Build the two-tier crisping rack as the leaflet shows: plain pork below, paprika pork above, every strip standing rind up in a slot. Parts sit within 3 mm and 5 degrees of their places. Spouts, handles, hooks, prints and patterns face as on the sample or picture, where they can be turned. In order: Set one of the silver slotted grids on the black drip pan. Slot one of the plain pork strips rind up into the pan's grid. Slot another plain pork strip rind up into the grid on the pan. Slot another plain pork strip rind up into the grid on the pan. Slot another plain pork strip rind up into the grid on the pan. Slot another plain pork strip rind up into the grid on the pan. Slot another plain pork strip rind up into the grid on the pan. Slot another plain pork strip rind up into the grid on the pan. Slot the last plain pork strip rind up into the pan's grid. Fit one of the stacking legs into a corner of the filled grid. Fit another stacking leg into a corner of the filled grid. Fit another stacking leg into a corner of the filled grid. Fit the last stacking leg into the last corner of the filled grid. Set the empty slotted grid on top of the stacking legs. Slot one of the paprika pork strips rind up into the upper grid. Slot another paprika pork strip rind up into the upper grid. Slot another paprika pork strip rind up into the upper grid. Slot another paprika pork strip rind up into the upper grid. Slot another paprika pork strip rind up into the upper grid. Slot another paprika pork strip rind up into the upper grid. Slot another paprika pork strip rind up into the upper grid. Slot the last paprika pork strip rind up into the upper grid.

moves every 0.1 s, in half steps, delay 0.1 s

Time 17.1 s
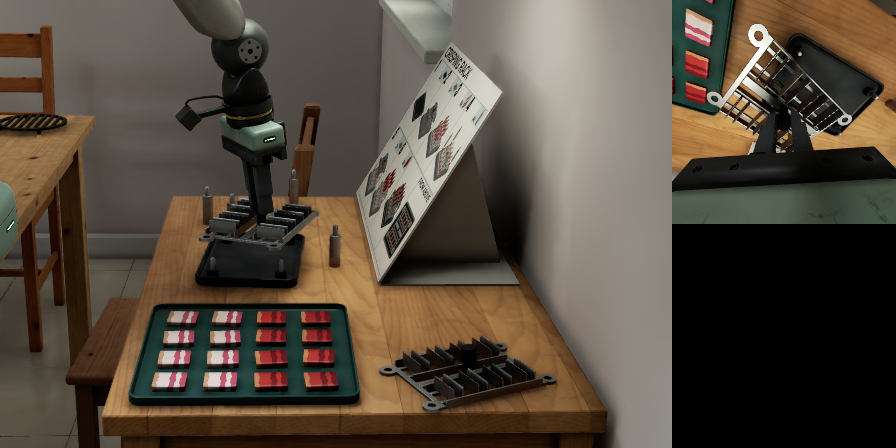C518 R475614609512599507448500585016e413489578

R484520556500482500500
R491514539500488500500
R495506517500494500500
R499500504
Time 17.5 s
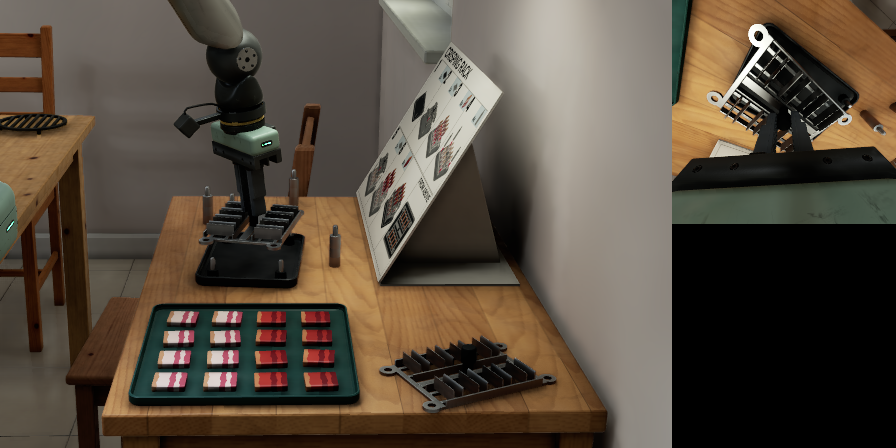C518 R471618621511599508438500579016e416491583

R500498500
hold
R500500500
R499502502500496500500
R498504508500492500500
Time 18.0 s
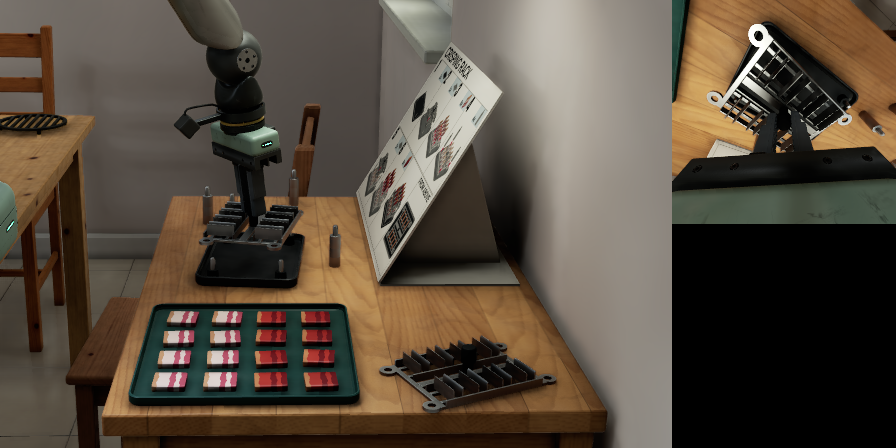C518 R471619621511599508438500578016e416491584

R497514516500488500500
R496522520500486500500
R497520516500488500500
R497514510501490498500
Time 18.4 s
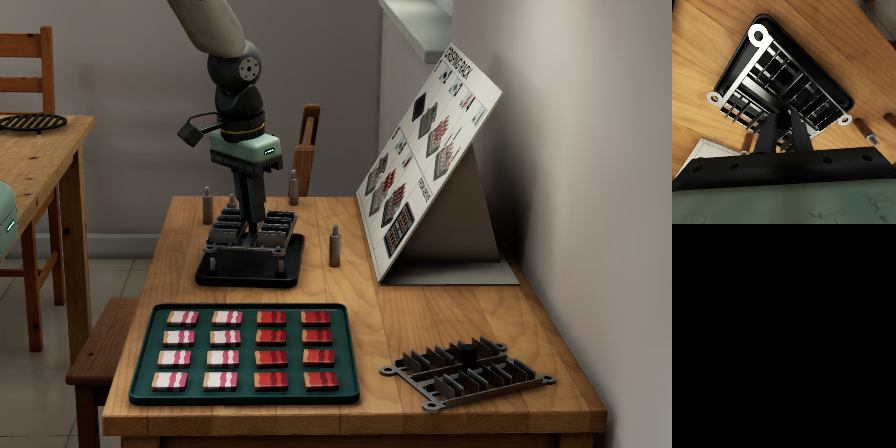C518 R471623624510599509431500572016e419494585

R499512504
R500514500
R500516500
R500514500
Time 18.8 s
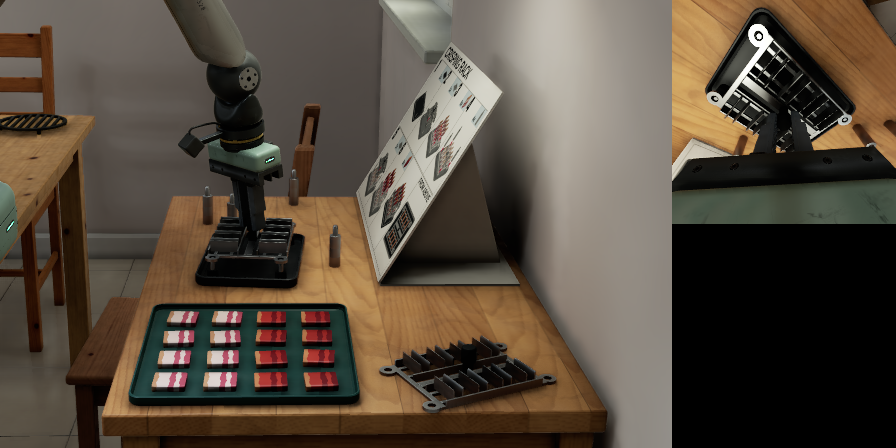C518 R471626625510599510428500570016e421495586

R500512500
R500512500500500500515
R500508500
hold
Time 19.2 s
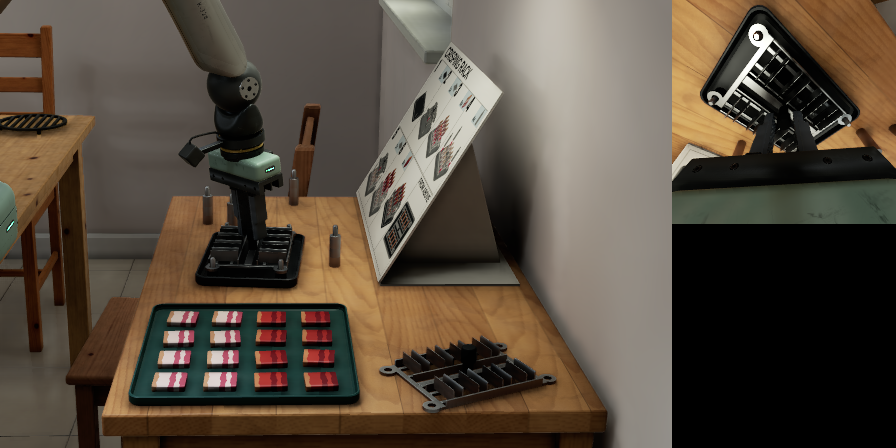C518 R471629625510599510428500570022e423497587

hold
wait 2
R500480500
R501464498
R501466490506510493500
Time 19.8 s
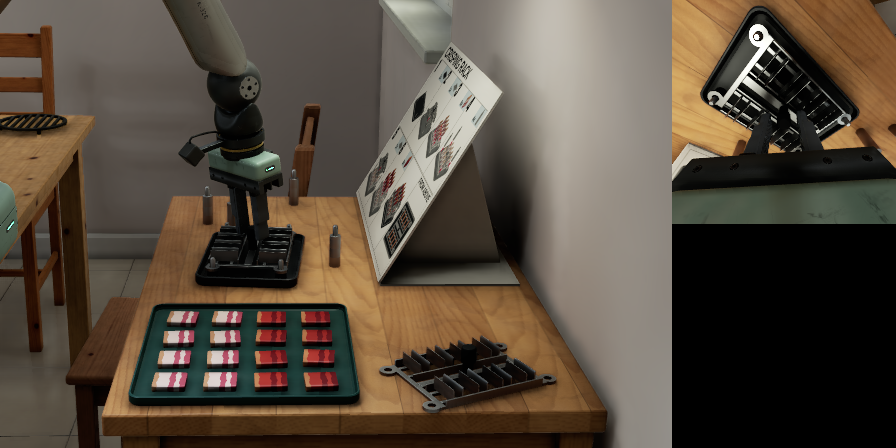C518 R471628625510599510428500570031e422496587

R500480479512522487509
R500490458513526483500
R501496438513528483500
R501502419511530482500
